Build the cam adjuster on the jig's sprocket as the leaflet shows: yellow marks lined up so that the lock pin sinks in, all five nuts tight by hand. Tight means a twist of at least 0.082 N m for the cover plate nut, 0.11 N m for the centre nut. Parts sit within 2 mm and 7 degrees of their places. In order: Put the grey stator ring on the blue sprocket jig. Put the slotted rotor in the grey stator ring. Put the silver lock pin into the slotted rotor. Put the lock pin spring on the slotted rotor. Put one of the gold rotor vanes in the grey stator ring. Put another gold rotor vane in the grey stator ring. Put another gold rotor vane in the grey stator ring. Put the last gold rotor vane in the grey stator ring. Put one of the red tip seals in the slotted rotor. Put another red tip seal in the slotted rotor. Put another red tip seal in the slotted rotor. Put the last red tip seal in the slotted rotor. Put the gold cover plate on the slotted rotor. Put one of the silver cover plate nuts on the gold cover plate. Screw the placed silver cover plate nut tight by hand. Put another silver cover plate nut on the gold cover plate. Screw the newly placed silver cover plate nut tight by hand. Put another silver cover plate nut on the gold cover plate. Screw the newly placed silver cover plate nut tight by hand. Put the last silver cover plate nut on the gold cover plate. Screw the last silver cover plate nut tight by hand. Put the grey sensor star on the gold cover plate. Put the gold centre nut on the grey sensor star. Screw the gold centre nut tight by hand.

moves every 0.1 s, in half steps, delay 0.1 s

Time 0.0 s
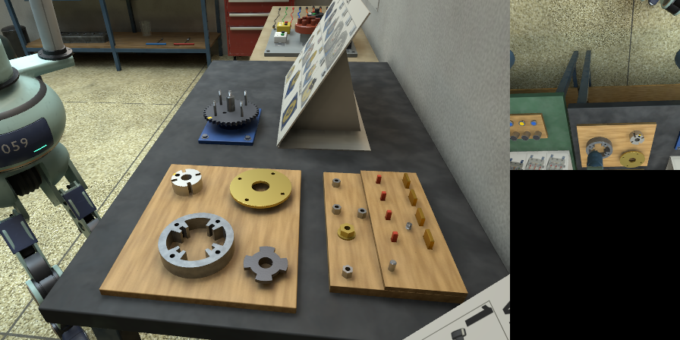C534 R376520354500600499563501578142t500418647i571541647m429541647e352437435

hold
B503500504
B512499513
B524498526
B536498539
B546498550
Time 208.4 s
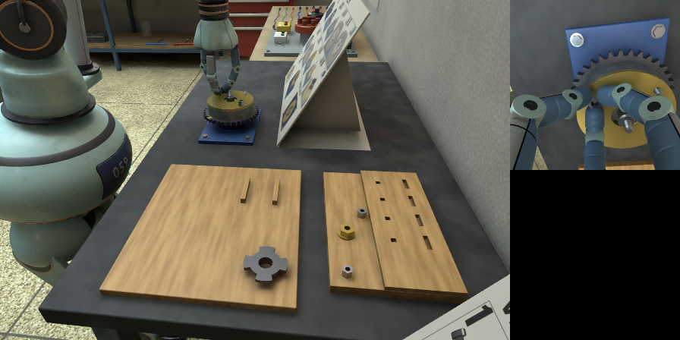C534 R480573449500600500565500424007t500488646i510505647m490506646e435440426

R500500500498620500500
R500498500498620500500
R500500500498622499500t500508496i489495494m509495495
R500498500498620499500t500503499i496498498m503498498
R500496502500606500500t500499500i501500500m499500500
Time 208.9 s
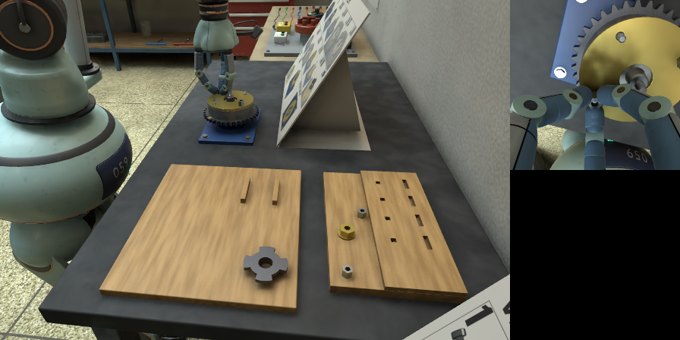C534 R480573449500600500450500413007t500488646i510505647m489506646e435440426

R500496502500524500500t500497500i503501500m497501500
R499496502500434500500t500495500i503502500m496502500
R498496500500390500500
R500498500500382502500t500498500m499501500
R500500500502382501500i502501500
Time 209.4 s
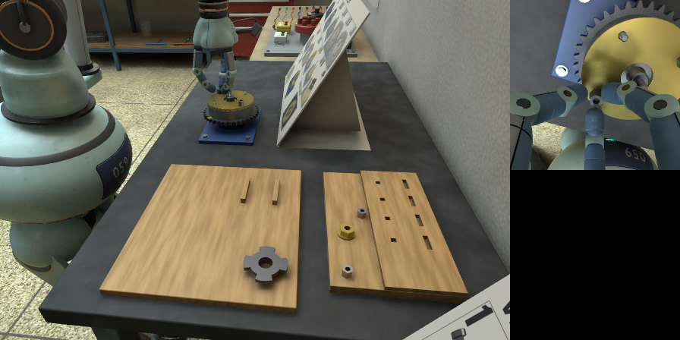C534 R480572449500600500484500401017t500483647i514507647m485508646e434440425

R500502500502384500500i502501499
R500500500502382500500t500499500
R500500500500382502500m499500500
R500500500500380502500i500501500
R500500500502384500500m499501500
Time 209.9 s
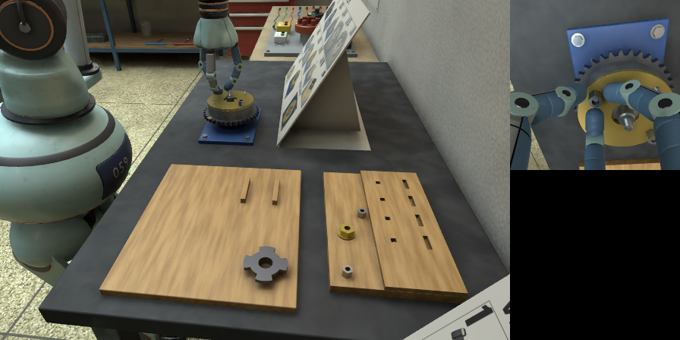C534 R480573449500600500581500441018t500483646i516508647m485508646e434440425

R500500500502384500500
R500500500500384500500
R500500500500382500500
R500500500500380502500
R500500500500382502500
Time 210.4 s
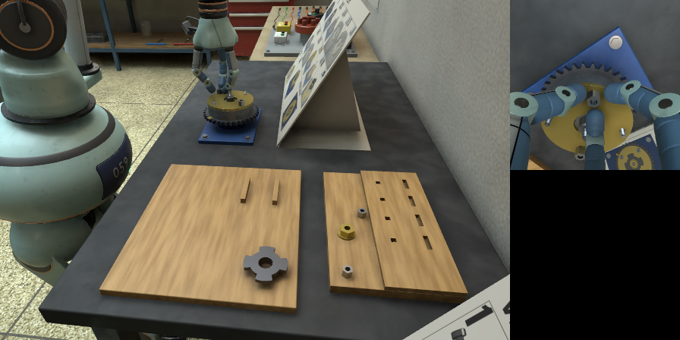C534 R480573449500600500590500544019t500482646i515509647m485509646e434440425

R500500500502384500500
R500500500502382500500
R500500500500384500500
R500500500500380500500
R500500500500382502500
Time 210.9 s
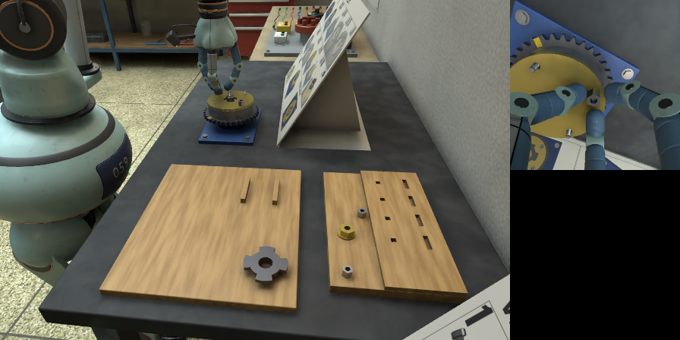C534 R480573449501600500491500600019t500482646i515509647m485509646e434440425

R500500498500382502500
R500502500502384500500
R502504500502382500500
R501504498500390500500t500505500i496497500m504498500
R501502498500418500500
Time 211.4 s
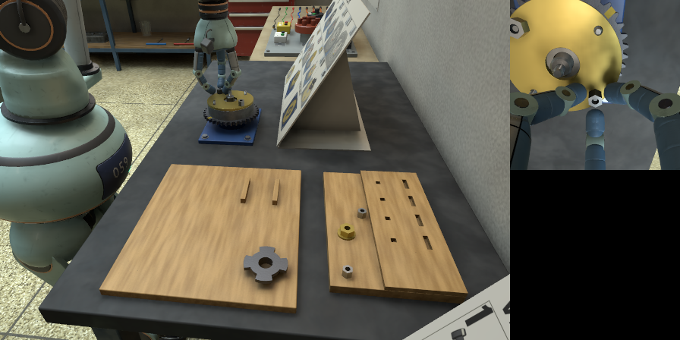C534 R480573449500600500408500540018t500483646i515509647m485509646e434440425

R500500500500448500500t500505500i496497500m504498500
R500500500500476500500t500505500i495497500m504498500
R500500500500492500500t500505500i495497500m504497500
Rt500501499i498499498m501499499
Rt500504497i493496495m506496496
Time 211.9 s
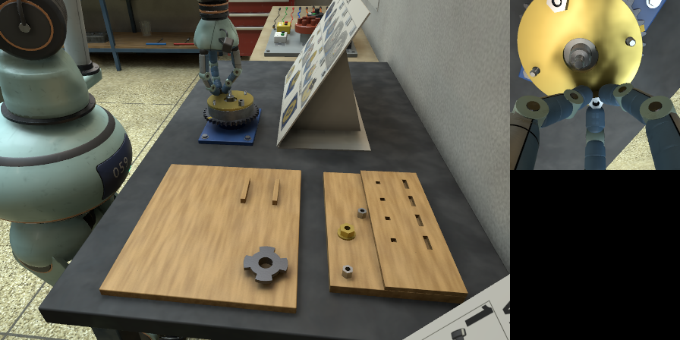C534 R480573449500600500401500516009t500489647i511506648m488507647e434440425

R500502500500510500500t500508495i488493492m511493493
R500500500500550500500t500511494i486492491m514492491
R500500500500594500500m513493492
R500500500500616500500
R500500500498620499500m512493493
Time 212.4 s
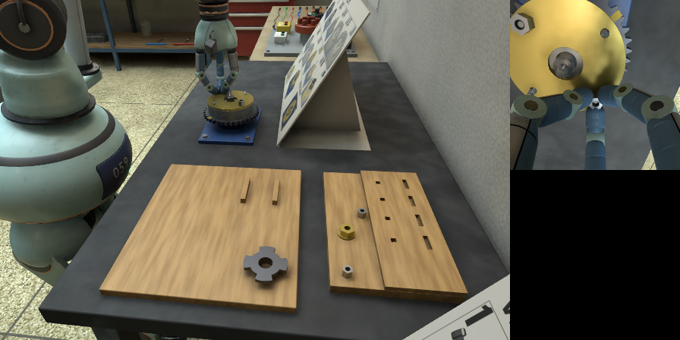C534 R480574449500600500419500559007t500489646i510505646m490506646e435440426

R500500502498622499500i486493492
R500498502500622500500
R500498500500618500500
R500500502498620500500
R500500502498622500500
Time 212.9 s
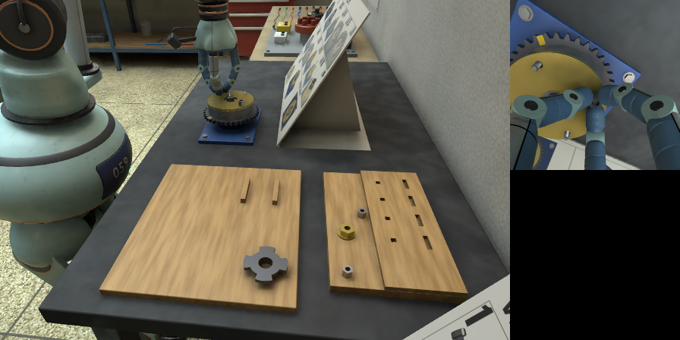C534 R480573449500600500517500598007t500489646i510505646m490506646e435440426

R502498501500624498500
R502498500500622498500
R502500500500622500500
R502500501500620500500
R502498500498622500500
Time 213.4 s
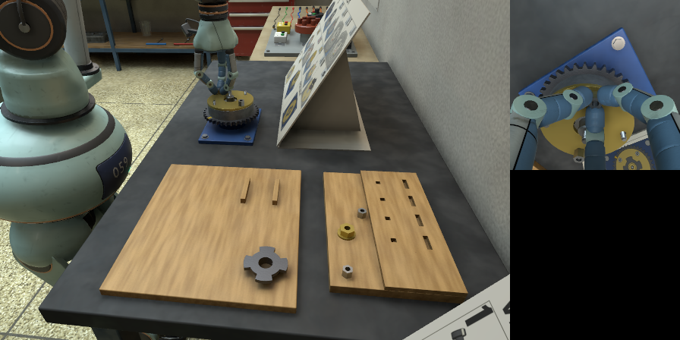C534 R480574449500600500596500527007t500489646i510505646m490506646e435440426

R502498500498622499500
R502500500500620498500
R502498500500620498500
R502498500500622500500
R502498500500622500500
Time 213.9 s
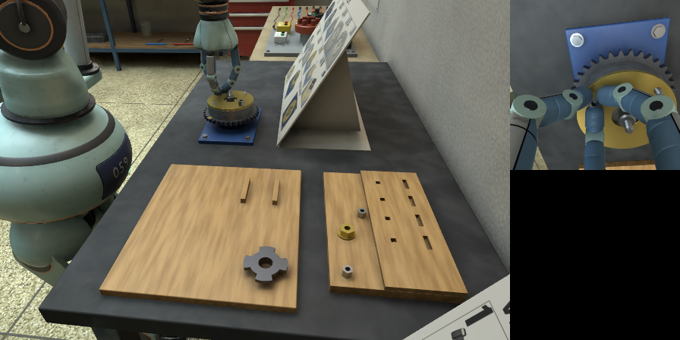C534 R480574449500600500565500424007t500489646i510505646m490506646e435440426

R502498500498620500500
R500498500498620500500i487494493m512493493
R500498500498620499500t500508496i491495495m509495495
R500498500498620499500t500503499i497498498m503498498
R500496500500602500500t500499500i501500500m499500500
